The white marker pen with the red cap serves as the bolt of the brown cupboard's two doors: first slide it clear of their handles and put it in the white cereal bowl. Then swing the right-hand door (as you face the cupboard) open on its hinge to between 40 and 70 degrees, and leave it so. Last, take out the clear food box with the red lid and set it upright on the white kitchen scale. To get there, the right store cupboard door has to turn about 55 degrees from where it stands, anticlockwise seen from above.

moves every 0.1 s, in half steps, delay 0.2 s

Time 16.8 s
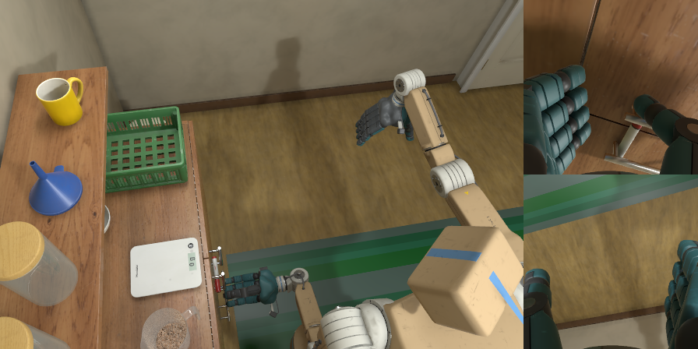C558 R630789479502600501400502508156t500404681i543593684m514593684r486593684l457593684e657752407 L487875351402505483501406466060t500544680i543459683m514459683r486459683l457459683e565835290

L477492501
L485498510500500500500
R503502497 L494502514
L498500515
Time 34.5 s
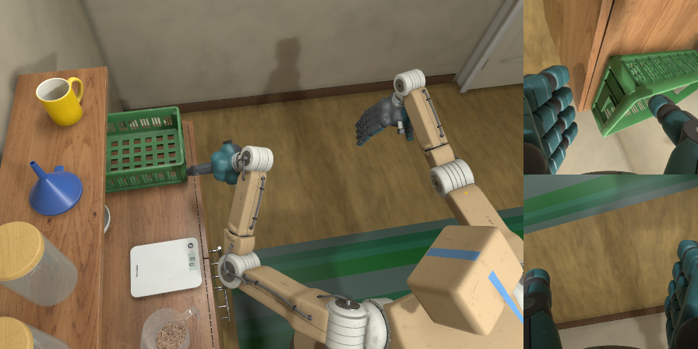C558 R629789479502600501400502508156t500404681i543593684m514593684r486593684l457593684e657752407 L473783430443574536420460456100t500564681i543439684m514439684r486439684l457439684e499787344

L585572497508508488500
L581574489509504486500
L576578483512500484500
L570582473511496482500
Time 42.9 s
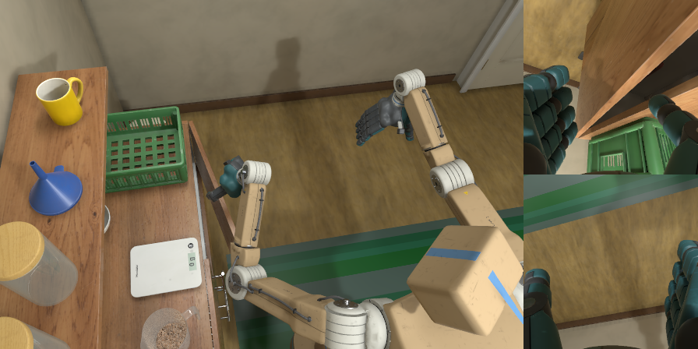C558 R629789479502600501400502507156t500404681i543593684m514593684r486593684l457593684e657752407 L480808431459585534433497426100t500564680i543439684m514439684r486439684l457439684e502796339

L510550502
L518554502
L527540506
L536524508
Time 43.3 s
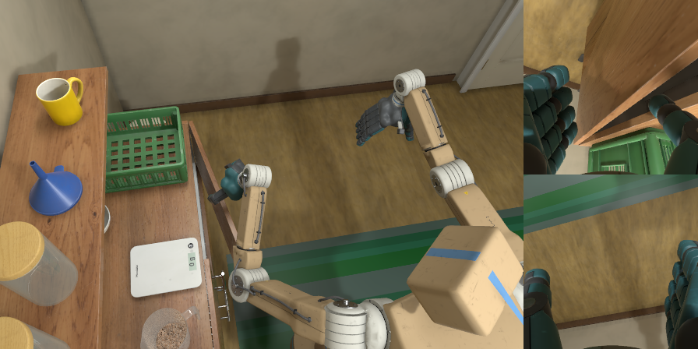C558 R629789479502600501400502508156t500404681i543593684m514593684r486593684l457593684e657752407 L482817432459585533433497426100t500564680i543439684m514439684r486439684l457439684e506801338

L546508510
L559502512
L569500514
L574500517
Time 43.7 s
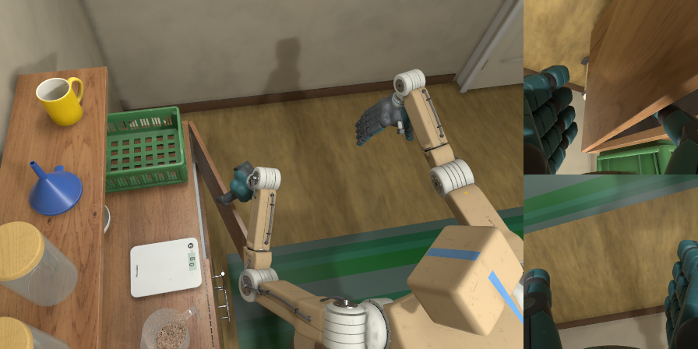C558 R629789479502600501400502508156t500404681i543593684m514593684r486593684l457593684e657752407 L492820434459585534433497426101t500565680i543439684m514439684r486439684l457439684e515807341

L575500521
L576500526
L573500528
L573500531
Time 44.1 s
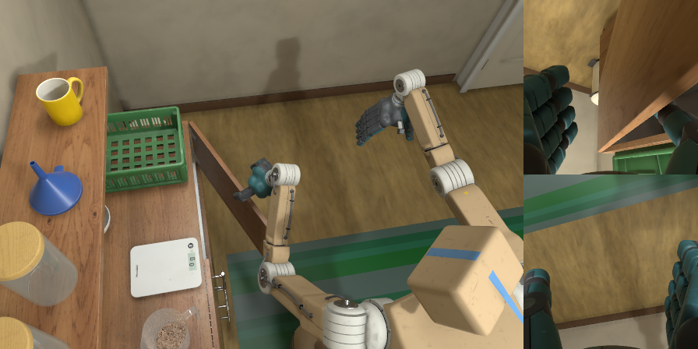C558 R630789479502600501400502508156t500404681i543593684m514593684r486593684l457593684e657752407 L508820439459585534433497426101t500565680i543439684m514439684r486439684l457439684e530810349

L570502534
L570502537
L567500539
L563500541
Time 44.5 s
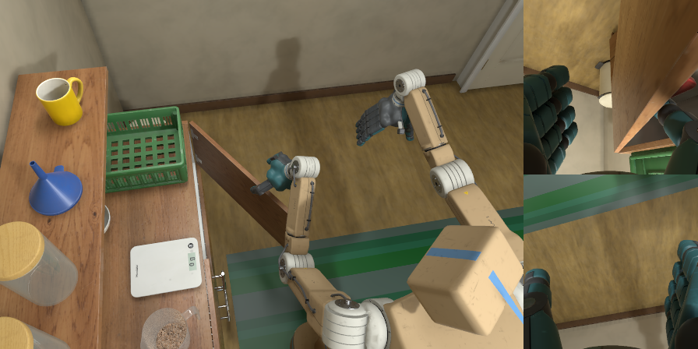C558 R630789479502600501400502508156t500404681i543593684m514593684r486593684l457593684e657752407 L524820447459585533433496426101t500565680i543439684m514439684r486439684l457439684e546810356

L557500540
L550500538
L546500537
L539502532
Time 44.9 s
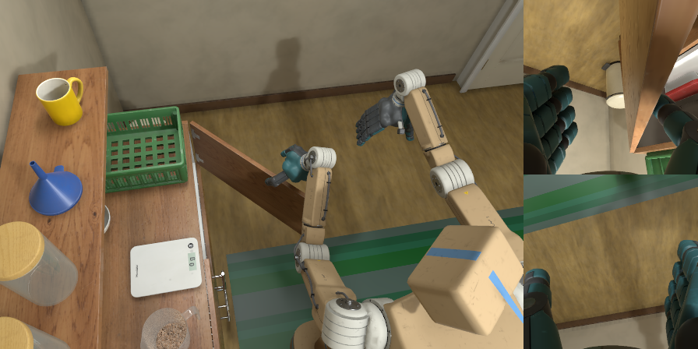C558 R630789479502600501400502508156t500404681i543593684m514593684r486593684l457593684e657752407 L537820456458585533433496426101t500565680i543439684m514439684r486439684l457439684e557805363

L535500530
L528500526
L523500523
L519500521
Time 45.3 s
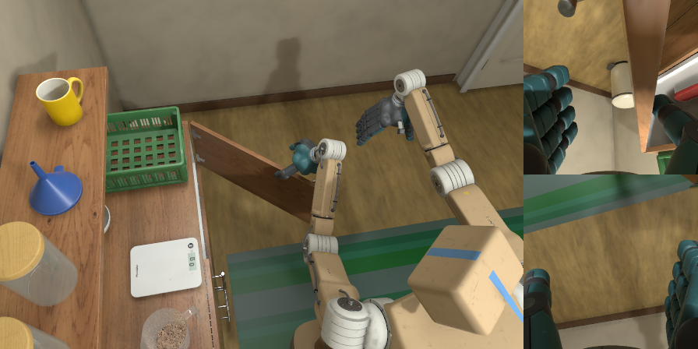C558 R630789479502600501400502508156t500404681i543593684m514593684r486593684l457593684e657752407 L545820463458585533433495426101t500565680i543439684m514439684r486439684l457439684e562800368

L517498517
L511484506
L502470493
L497448487
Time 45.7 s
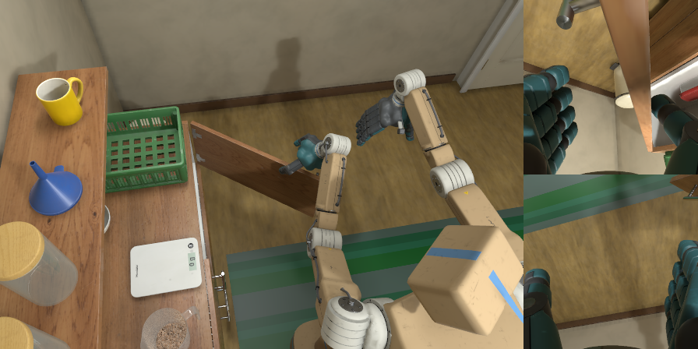C558 R630789480502600501400502508156t500404681i543593684m514593684r486593684l457593684e657752407 L548818467458585533432496426101t500565680i543439684m514439684r486439684l457439684e564796370

L495436488
L498454494
hold
hold
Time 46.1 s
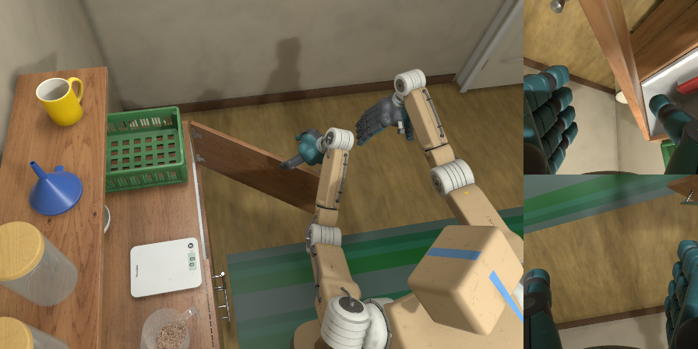C558 R630789479502600501400502508156t500404681i543593684m514593684r486593684l457593684e657752407 L547807465459585534432496427101t500565680i543439684m514439684r486439684l457439684e563793372

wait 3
L500500497
L499500496
hold
hold
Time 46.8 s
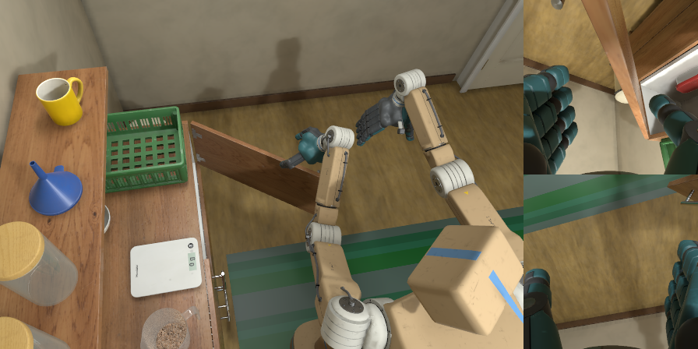C558 R630789479502600501400502508156t500404681i543593684m514593684r486593684l457593684e657752407 L547807465459585534432496427101t500565680i543439684m514439684r486439684l457439684e563793373

L499500499
hold
L481490488507496499500t500505500i500494500m500494500r500494500l500494500
L448470469517490495500t500511500i500488500m500488500r500488500l500488500
L421466450525486492500t500516500i500485500m500485500r500485500l500485500
L413480444527486492500t500516501i500483500m500483500r500483500l500483500
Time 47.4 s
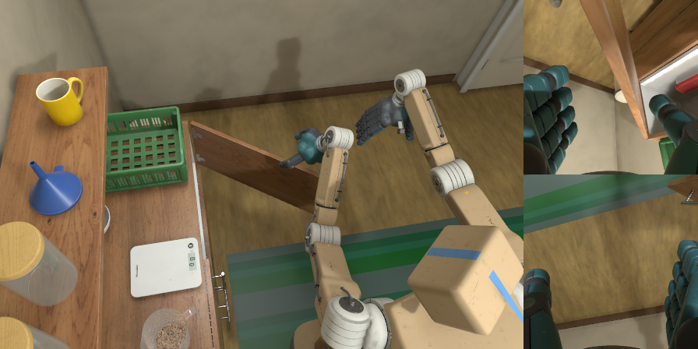C558 R630789480502600501400502507156t500404681i543593684m514593684r486593684l457593684e657752407 L544805463458584536434500425105t500567680i543436684m514436684r486436684l457436684e559796370

L411498442524488494500t500517500i500487500m500487500r500487500l500487500
L413510441521488497500t500518500i500489501m500489501r500489501l500489501
L416520438517488501500t500513500
L417528437512488505500i500494500m500494500r500494500l500494500
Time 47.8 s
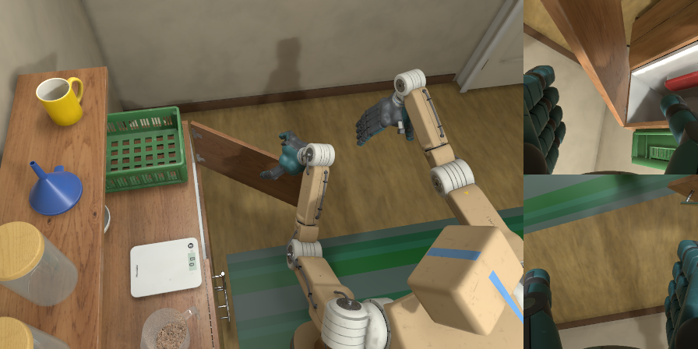C558 R630789479502600501400502508156t500404681i543593684m514593684r486593684l457593684e657752407 L525801452459577548442519421142t500585681i543417684m514417684r486417684l457417684e542807358

L420534440508488506500t500504500i500494499m500494499r500494499l500494499
L423536443502486509500
L420536443496482514500
L420534446492480515500
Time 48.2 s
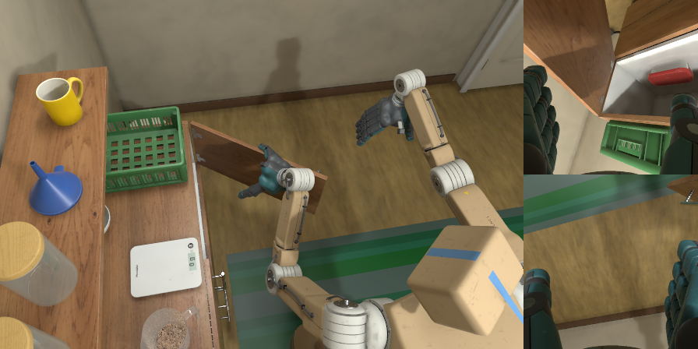C558 R630789479502600501400502507156t500404681i543593684m514593684r486593684l457593684e657752407 L506808439452571551449525418156t500596681i543408684m514408684r486408684l457408684e528815341

L419530448489478518500
L421524447485476519500
L442516458486482515500
L473508481492490509500
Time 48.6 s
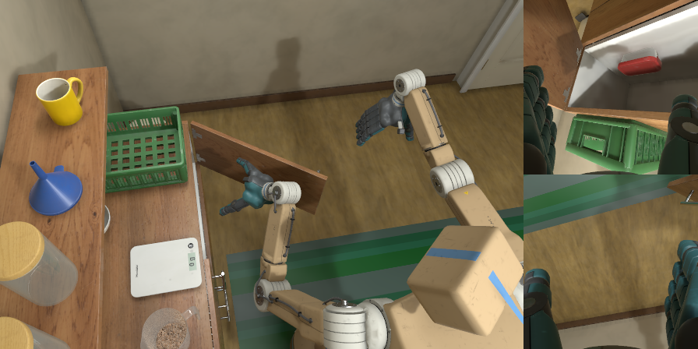C558 R629789479502600501400502507156t500404681i543593684m514593684r486593684l457593684e657752407 L488815427437568538459514410156t500597680i543407684m514407684r486407684l457407684e522816333

L496500496
hold
hold
hold
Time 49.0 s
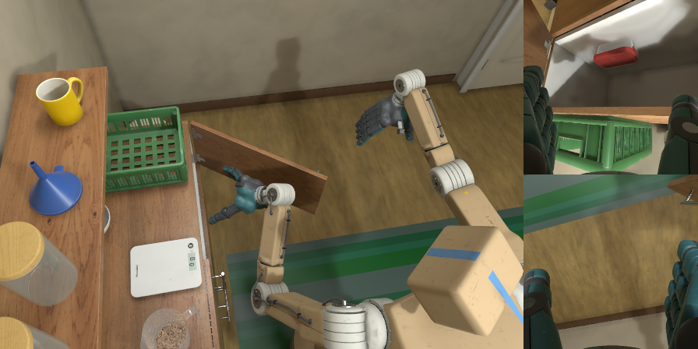C558 R630789479502600501400502508156t500404681i543593684m514593684r486593684l457593684e657752407 L482816423431566531465507407156t500597680i543407684m514407684r486407684l457407684e522816333

hold
L503500500
hold
hold
hold
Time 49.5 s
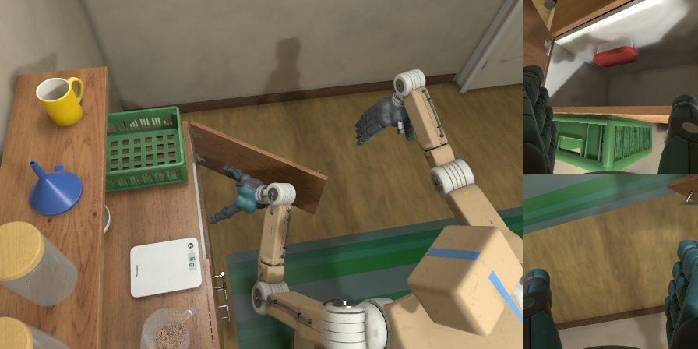C558 R630789479502600501400502507156t500404681i543593684m514593684r486593684l457593684e657752407 L482816423431566531465507407156t500597681i543407684m514407684r486407684l457407684e522816333

R501504499 L501504499
R501510499e496496501 L501510499e500508503
R501522499e496510504 L501520499e498518504
R501538499497500500500e497524505 L501530499e497528505
R501554499e495536507 L501536499500500500500e495536507
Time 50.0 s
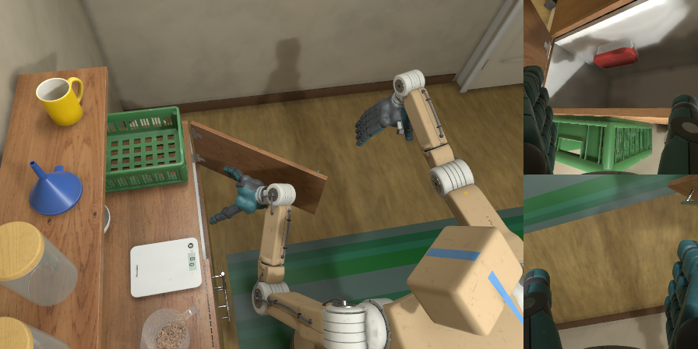C558 R629791480502600501400502507156t500404681i543593684m514593684r486593684l457593684e657754407 L482818423431566531465507407156t500596681i543407684m514407684r486407684l457407684e522819333

R503566500497500500500e495546507 L501542499e496540504
R503580500496500498500e495550507 L501550499e499544501
R501578499494500500500e494548508 L501550499e499544501
R500572500494500500500e494548508 L501546499e497544503
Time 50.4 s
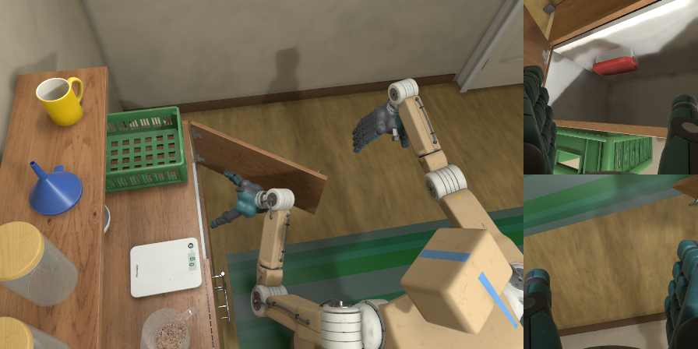C558 R630806480503600497400503507156t500404681i543593684m514593684r486593684l457593684e657765409 L482828423431566530465507407156t500596681i543407684m514407684r486407684l457407684e521828333

R501566499e495548510 L501540499e493542507
R501568499496500498500e497550508 L501540499e495540507
R501570499496500498500e495548510 L501540499499500501500e495540507
R501568499496500498500e497548508 L501542499e493540507
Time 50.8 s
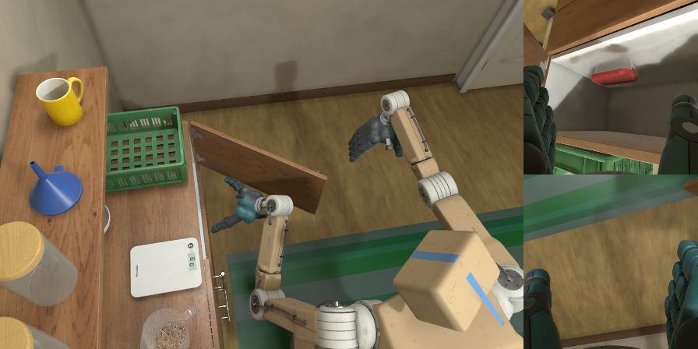C558 R629821481504600494400504507156t500404681i543593684m514593684r486593684l457593684e656777410 L482838423431566531465507407156t500596681i543407684m514407684r486407684l457407684e520837333

R503570497494500500500e498552510 L501542499500500500500e491540505
R501574499e498552510 L501542499e491542505
R501572499494500500500e497550508 L501542499e493540507
R502572496494500500500e495550510 L501540499500500500500e493542507
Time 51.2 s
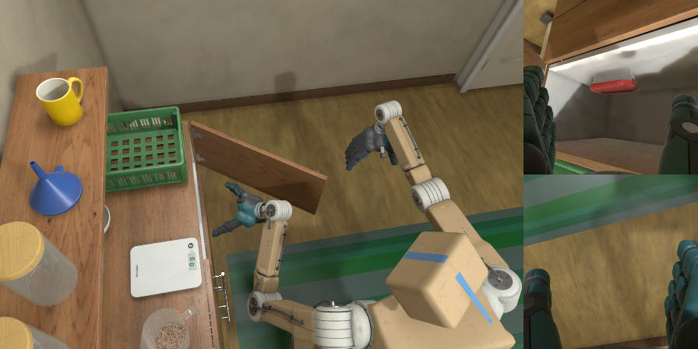C558 R629837481504599490400505507156t500404681i543593684m514593684r486593684l457593684e656790412 L482848423431566530465506407156t500596681i543407684m514407684r486407684l457407684e518847333

R502572496494500500500e497552508 L501540499e493540507
R503576497494500500500e495552510 L501540499e493540507
R502572496496500498500e495552510 L501540499e490540506
R502574496496500498500e495554510 L501542499e491540505
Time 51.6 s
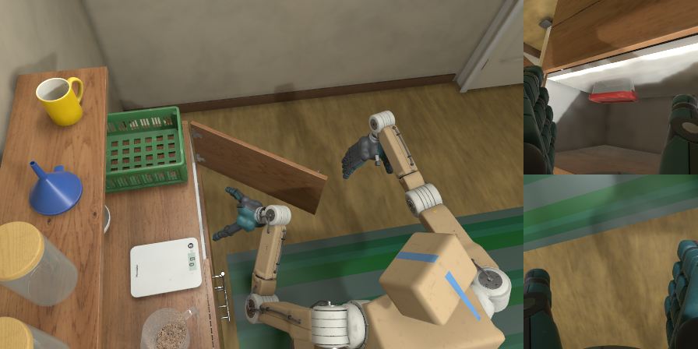C558 R629853481505599486400506507156t500404681i543593684m514593684r486593684l457593684e655803414 L482856423431566530465506407156t500596681i543407684m514407684r486407684l457407684e516856334

R502574496494500500500e495550510 L501540499e493540507
R503578495494500500500e497552511 L501540499e490540506
R502574496494500500500e497554508 L500538500e490538506
R502574493494500500500e495554510 L500538500e490538506
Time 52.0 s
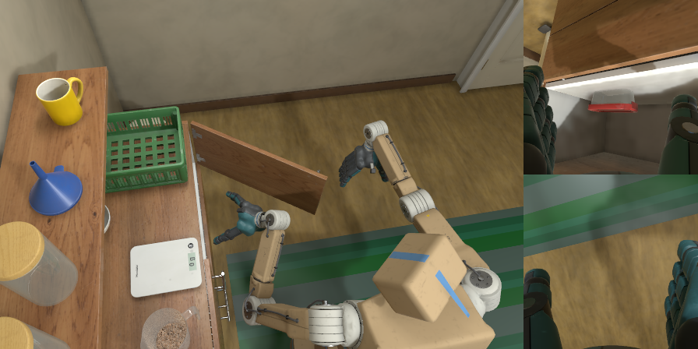C558 R629870480506598481400507507156t500404681i543593684m514593684r486593684l457593684e655816416 L482866423432566530465506407156t500596681i543407684m514407684r486407684l457407684e514865334

R502576493494500500500e495554510 L501538499e490538506
R503574495494500500500e495554510 L501536499e488538508
R502578493493500498500e495554510 L501540499e487538506
R503576492493500498500e495558510 L501538499e485538508
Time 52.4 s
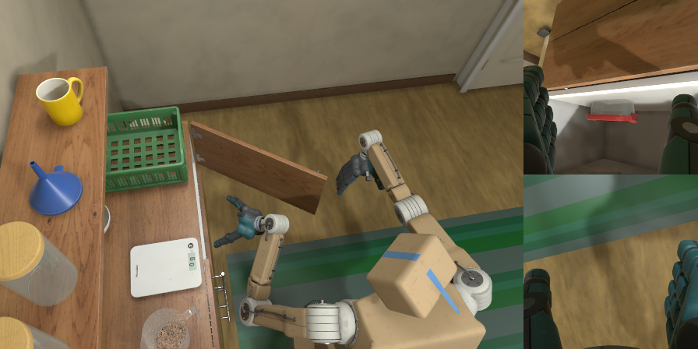C558 R629887480506597477401508506156t500404681i543593684m514593684r486593684l457593684e655829418 L482874423432566530465506407156t500596681i543407684m514407684r486407684l457407684e511874335

R503566492494500500500e499562508 L500530500e482534510
R502548493497500500500e501554507 L500520500e481526512
R500532494497500500500e497530505 L501512499e488516508
R502514496 L501504499501500501500
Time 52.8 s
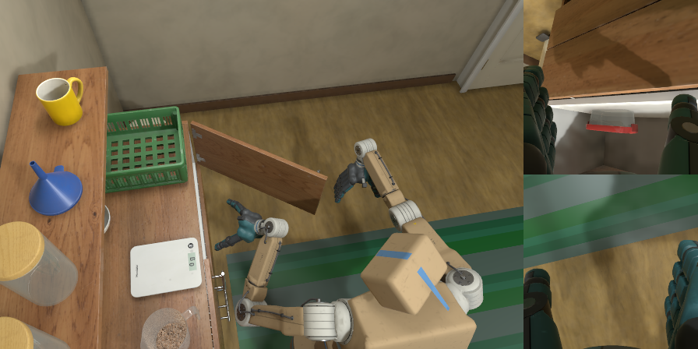C558 R630901478507596473401509506156t500404681i543593684m514593684r486593684l457593684e655844419 L482881423431566530465507407156t500596681i543407684m514407684r486407684l457407684e506881336

hold
hold
hold
R500504497
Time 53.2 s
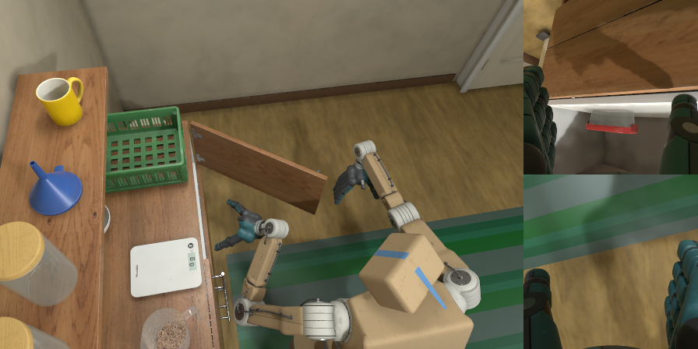C558 R630902478507596472401509506156t500404681i543593684m514593684r486593684l457593684e655845420 L482881423431566531465507407156t500596681i543407684m514407684r486407684l457407684e506882337

hold
Lt500504498i500496498m500496498r500496498l500496498
Lt500513492i500487493m500487493r500487493l500487493
Lt500517489i500478487m500478487r500478487l500478487
Lt500521485i500479487m500479487r500479487l500479487
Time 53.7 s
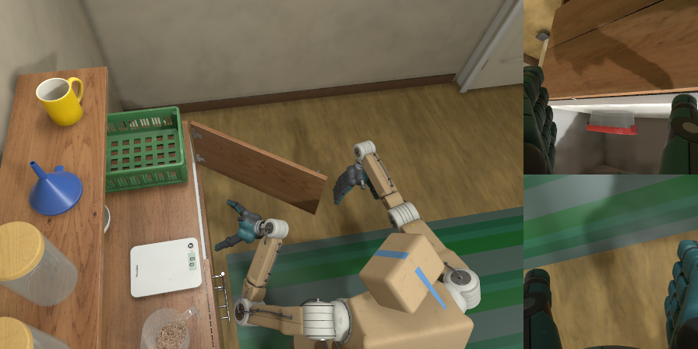C558 R630903478507596472401509506156t500404681i543593684m514593684r486593684l457593684e655845420 L482881423431566531465507407156t500598680i543405683m514405683r486405683l457405683e506882337

Lt500515489i500484489m500484489r500484489l500484489
Lt500514488i500491493m500491493r500491493l500491493
Li500495496m500495496r500495496l500495496
hold
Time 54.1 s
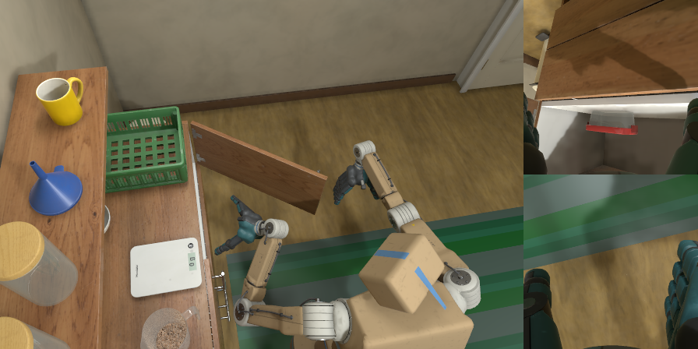C558 R630903478507596472401509506156t500404681i543593684m514593684r486593684l457593684e655845420 L482881423431566531465507407156t500616668i543382669m514382669r486382669l457382669e506882337

hold
L472496522499490511500
L444490545500478521500
L436482557500470518500
